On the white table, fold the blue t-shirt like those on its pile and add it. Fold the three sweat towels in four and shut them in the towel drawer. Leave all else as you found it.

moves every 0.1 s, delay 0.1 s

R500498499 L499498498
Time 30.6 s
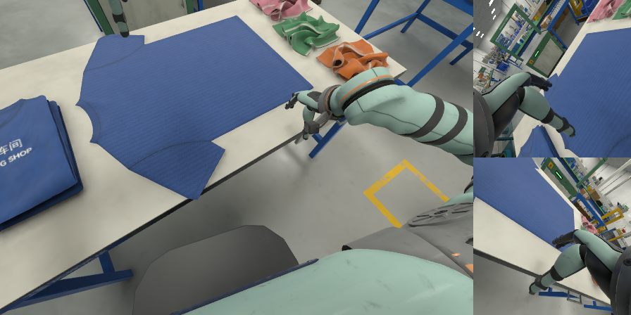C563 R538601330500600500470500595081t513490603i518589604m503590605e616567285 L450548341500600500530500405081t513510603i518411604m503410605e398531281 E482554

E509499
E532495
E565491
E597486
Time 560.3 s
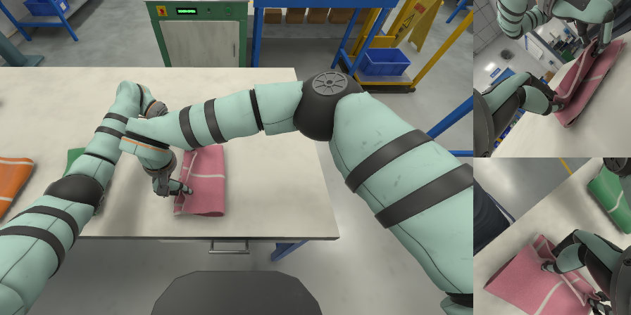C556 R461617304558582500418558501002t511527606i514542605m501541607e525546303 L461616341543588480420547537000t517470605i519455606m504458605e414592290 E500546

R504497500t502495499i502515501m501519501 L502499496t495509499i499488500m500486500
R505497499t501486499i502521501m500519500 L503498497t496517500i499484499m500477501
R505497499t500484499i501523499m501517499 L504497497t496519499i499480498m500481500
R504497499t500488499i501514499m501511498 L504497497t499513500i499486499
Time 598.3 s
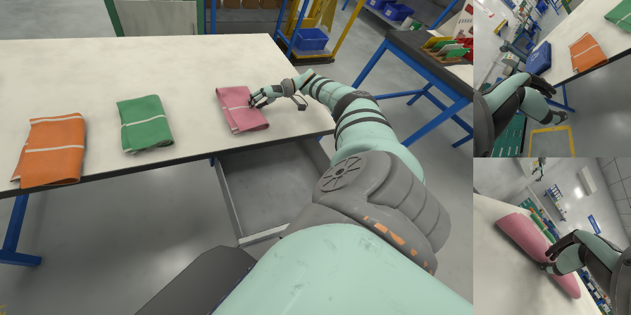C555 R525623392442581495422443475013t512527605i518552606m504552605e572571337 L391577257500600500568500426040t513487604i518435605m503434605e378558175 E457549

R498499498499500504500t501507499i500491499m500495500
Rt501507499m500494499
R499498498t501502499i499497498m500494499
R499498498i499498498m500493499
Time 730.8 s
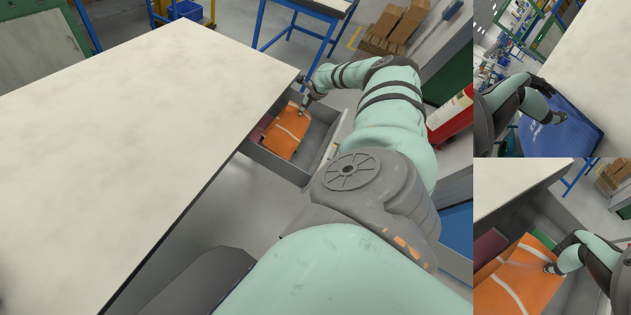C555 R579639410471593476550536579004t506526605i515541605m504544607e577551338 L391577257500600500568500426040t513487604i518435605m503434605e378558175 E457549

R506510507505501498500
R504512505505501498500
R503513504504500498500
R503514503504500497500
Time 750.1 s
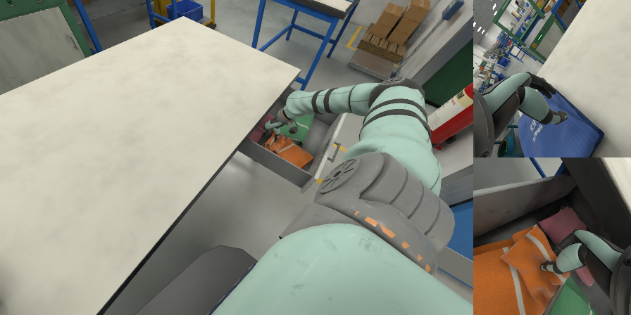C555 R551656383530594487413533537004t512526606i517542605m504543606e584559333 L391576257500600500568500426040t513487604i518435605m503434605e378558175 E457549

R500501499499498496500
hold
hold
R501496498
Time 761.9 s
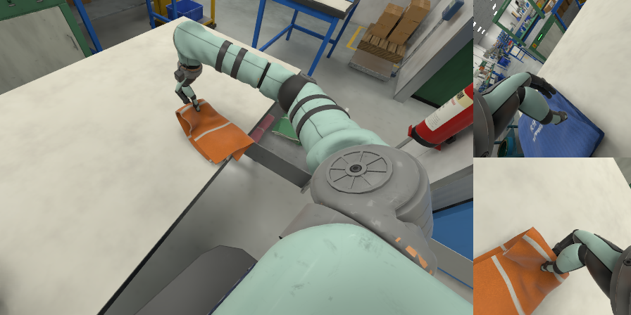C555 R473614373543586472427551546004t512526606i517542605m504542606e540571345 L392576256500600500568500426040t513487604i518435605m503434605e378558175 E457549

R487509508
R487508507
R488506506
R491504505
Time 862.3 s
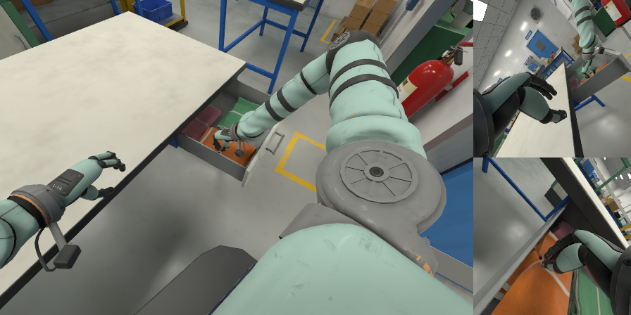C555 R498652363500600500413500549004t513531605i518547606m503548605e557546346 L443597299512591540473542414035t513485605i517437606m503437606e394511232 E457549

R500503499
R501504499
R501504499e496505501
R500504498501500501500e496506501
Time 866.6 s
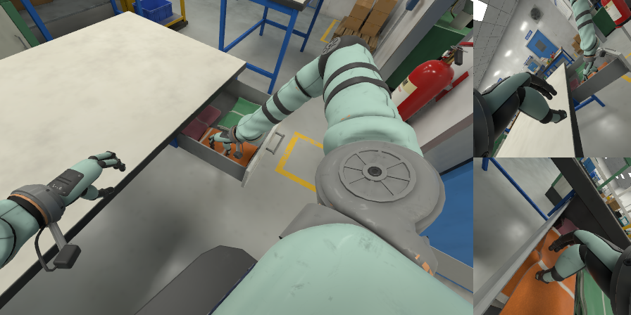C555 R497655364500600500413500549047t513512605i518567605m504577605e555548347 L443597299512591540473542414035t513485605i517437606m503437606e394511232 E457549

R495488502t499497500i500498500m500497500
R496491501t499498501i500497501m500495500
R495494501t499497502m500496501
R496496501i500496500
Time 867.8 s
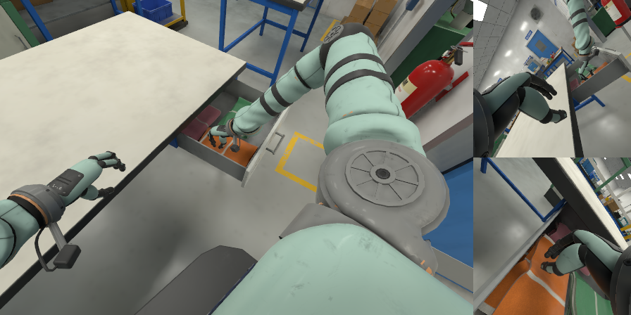C555 R494650365500600500413500549012t513528605i518548606m504557606e553544347 L443597299512591540473542414035t513485605i517437606m503437606e394511232 E457549

Rm500494500
R498499499m500499500
R495500498i500501500m500497500
R494501498
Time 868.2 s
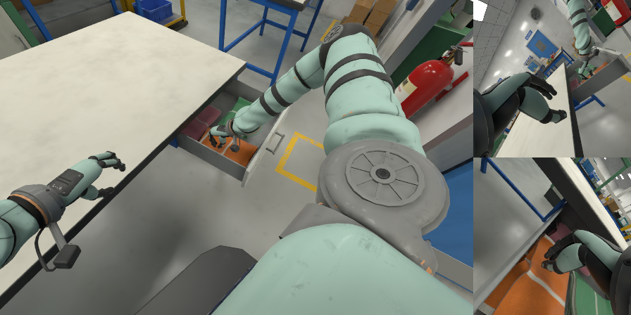C555 R494651365500600500413500549006t513531605i518547605m504551606e552544347 L443597299512591540473542414035t513485605i517437606m503437606e394511232 E457549

R495503499
R496505500
R497506501
R497507501
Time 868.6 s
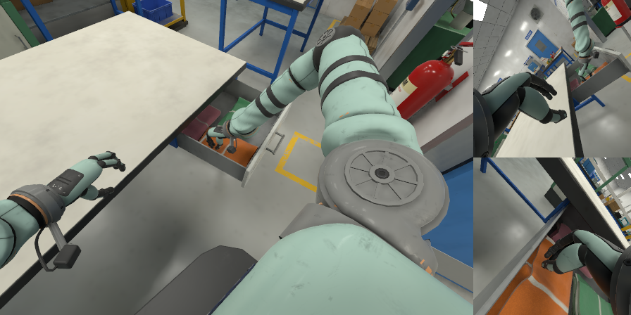C555 R492653365500600500413500549005t513531605i518548605m504549606e550546348 L443597299512591540473542414035t513485605i517437606m503437606e394511232 E457549

R497508500
R498507500
R500506499
R500504499
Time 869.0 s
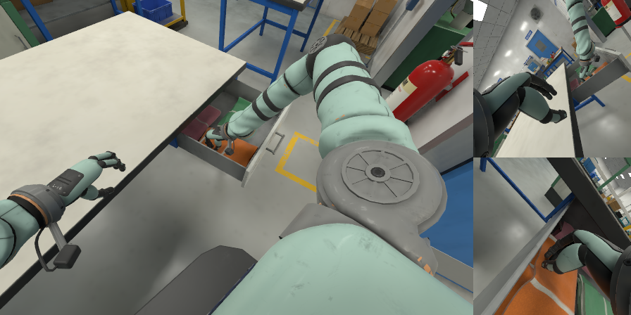C555 R491657366500600499413500549005t513531605i518548605m504549606e548550348 L443597299512591540473542414035t513485605i517437606m503437606e394511232 E457549

R500503499
hold
R500499499
hold
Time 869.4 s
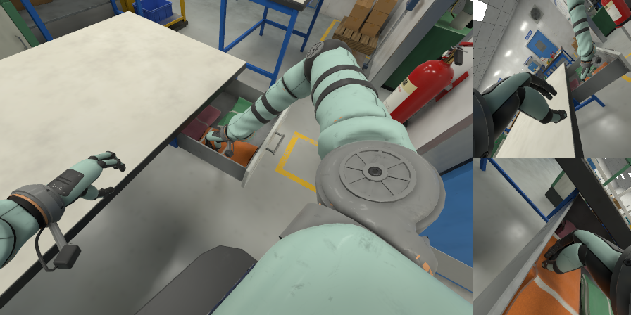C555 R490659366500600500413500549005t513531605i518548605m504549606e548552348 L443597299512591540473542414035t513485605i517437606m503437606e394511232 E457549

hold
R501499498501500501500t500498500i500502500m499501500
R503499497502500502500t500491500i500509500m499508500
R504499497502500502500t500483499i500517499m499515499
R503499497501500502500t500476498i500523498m500522498
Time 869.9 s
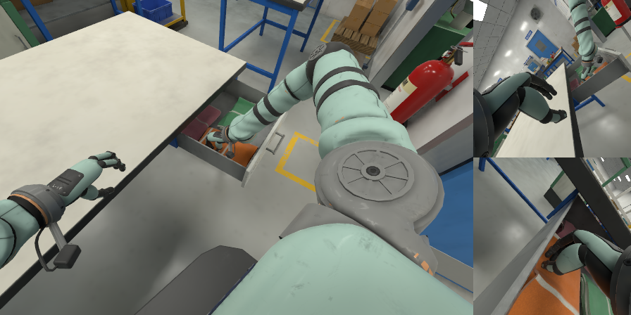C555 R491659366498600501413498549012t513528604i518552605m503552605e550553348 L443597299512591540473542414035t513485605i517437606m503437606e394511232 E457549

R503499497t500471497i500527497m500526497
R503499498501500501500t500468496i500529496m500528496
R503499498t500469495i500528495m501527496
R503498497500500501500t500470492i500522496m501512500
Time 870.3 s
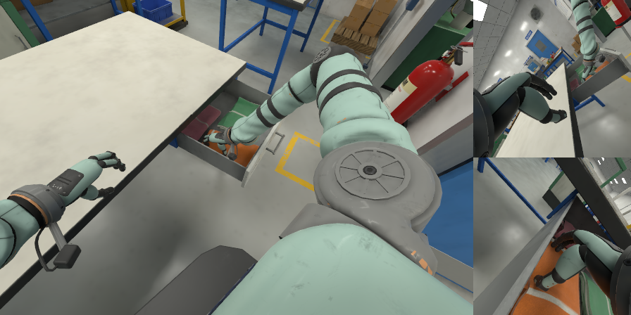C555 R492659365496600502413496549073t513497602i518583602m503582602e553554347 L443597299512591540473542414035t513485605i517437606m503437606e394511232 E457549

R502498497i500507500m501503503
R502498497t500489495i500494504m500497504
R503498497500500499500t500496498i500490505
R503499497t500500499
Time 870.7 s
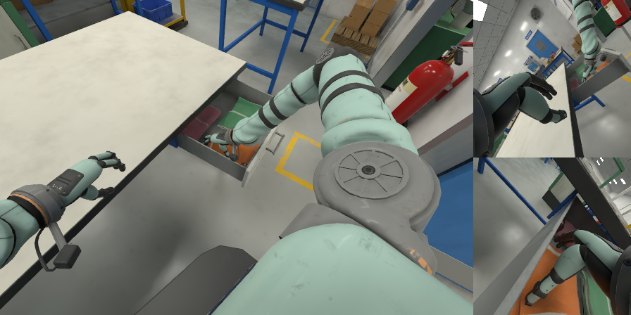C555 R494659364496600502413495549081t513477598i518594602m504590604e554554347 L443597299512591540473542414035t513485605i517437606m503437606e394511232 E457549

R502499498t500503501
R503498498t499505502
R503498498t500508504i500499500
R503498498500500499500t500510504
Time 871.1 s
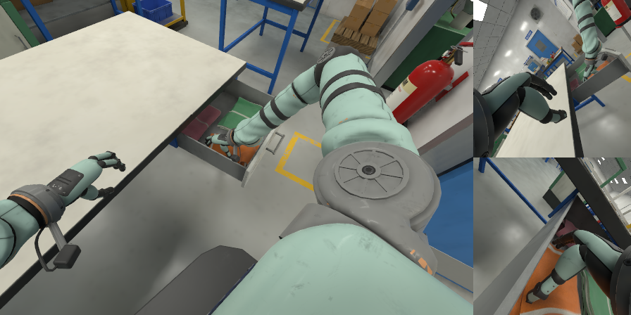C555 R495659364496600502413496549081t513480599i518589604m504589605e555554347 L443597299512591540473542414035t513485605i517437606m503437606e394511232 E457549

R503498497t500509504
R502498497t500508503
R502498497t500506502
R502498497
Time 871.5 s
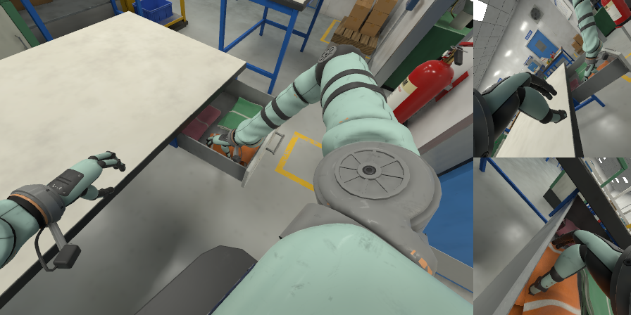C555 R496659363497600502413497549081t513489603i518588604m504589605e555553347 L443597299512591540473542414035t513485605i517437606m503437606e394511232 E457549

R502499498t500504501
R503499498
R503498498499500500500t500501500
R502498497
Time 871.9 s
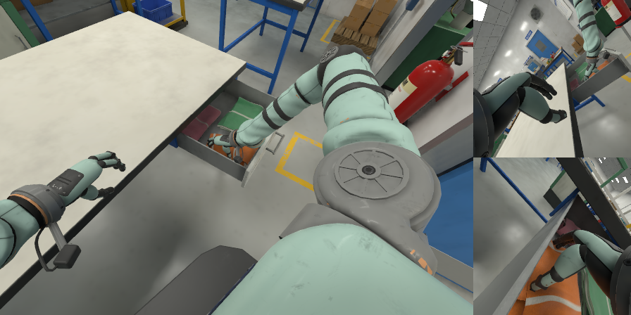C555 R497659363497600502413497549081t513493604i518589604m504589605e556553346 L443597299512591540473542414035t513485605i517437606m503437606e394511232 E457549

R502499497
R503499498
R503498498t500499499
R503498497500500499500
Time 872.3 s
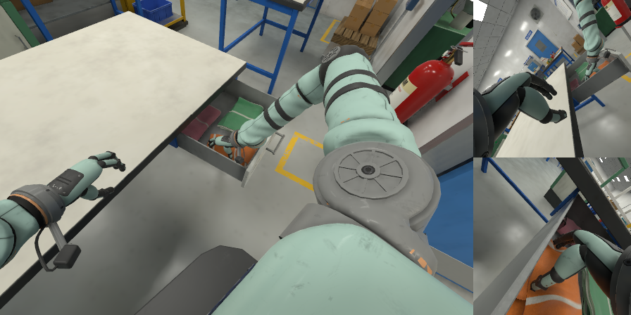C555 R498659362497600501413497549081t513493604i518589604m504589605e557553346 L443597299512591540473542414035t513485605i517437606m503437606e394511232 E457549

R503499497
hold
R501498498
Rt501500500
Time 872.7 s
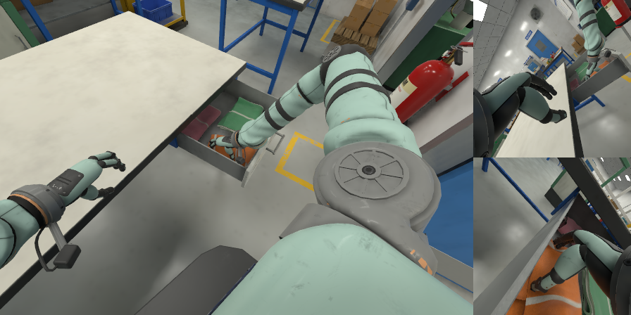C555 R499659361498600501413498549081t513493603i518589604m504589605e557552346 L443597299512591540473542414035t513485605i517437606m503437606e394511232 E457549

Rt501501500
Rt501502500
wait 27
R499499500
R498500501501501501500
R496499502501503501500
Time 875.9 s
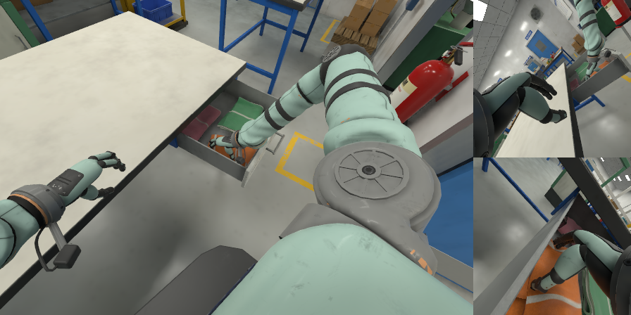C555 R499659362498600501413498549081t513494603i518589604m504589605e557552346 L443597299512591540473542414035t513485605i517437606m503437606e394511232 E457549

R495499504500504500500
R493499504500504500500
R492498504501504500500
R492498505501505500500
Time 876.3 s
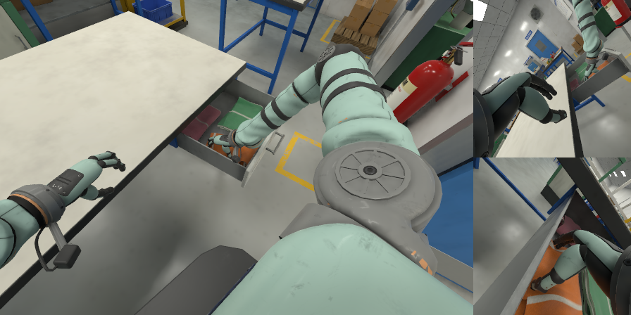C555 R496660364498600501416497554081t513494603i518589604m504589605e554553347 L443597299512591540473542414035t513485605i517437606m503437606e394511232 E457549

R492498505500505500500
R492499504500504500500
R492499505500504500500
R492498505500505500500
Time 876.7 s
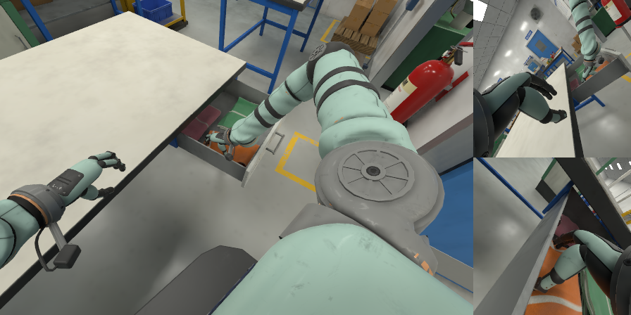C555 R493660366498600501420498560081t513494603i518589604m504589605e550553348 L443597299512591540473542414035t513485605i517437606m503437606e394511232 E457549

R493498504501505500500
R493498505501505500500
R493498505500505500500
R493499505500505500500
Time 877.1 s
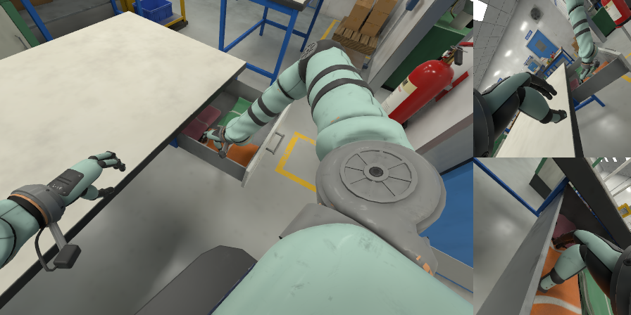C555 R490659369498600502425497566081t513494603i518589604m504589605e546552348 L443597299512591540473542414035t513485605i517437606m503437606e394511232 E457549

R493499505500505500500e485500501
R494498505500505500500e481497501
R495498504501504500500e481497501
R495498504501503500500e484499501
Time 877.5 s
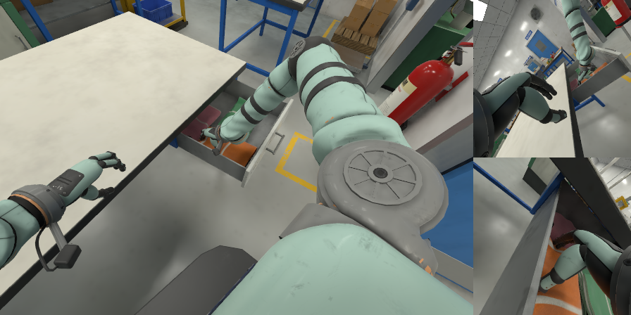C555 R487660372498600501430498571081t513494603i518589604m504589605e540552349 L443597299512591541473542414035t513485605i517437606m503437606e394511232 E457549

R497498503500503500500e488499500
R499498501e492499500
R499498499501500500500
hold
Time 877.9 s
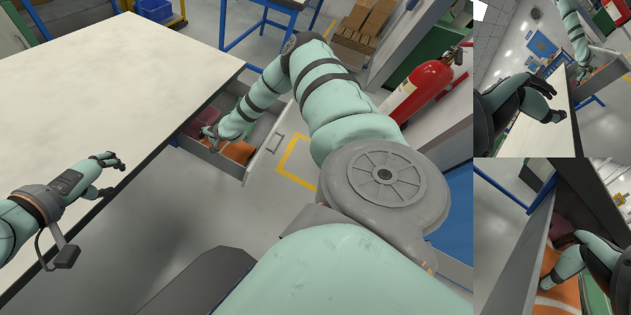C555 R486659373498600502432497573081t513494603i518589604m504589605e535550349 L443597299512591540473542414035t513485605i517437606m503437606e394511232 E457549

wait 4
Rt500501500
hold
hold
hold
R501494499
R501489499
R502483499500499500500t500499501
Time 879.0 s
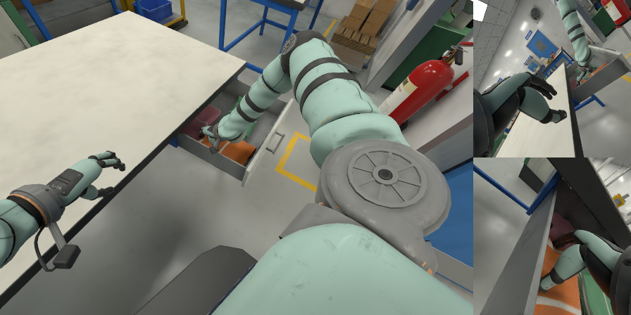C555 R486658373498600502432497573081t513495603i518589604m504589605e535549349 L443597299512591540473542414035t513485605i517437606m503437606e394511232 E457549

R503479498500498501500t499496501
R506477498501496501500
R509476499501495500500t500497500
R512475499500494500500t500499500
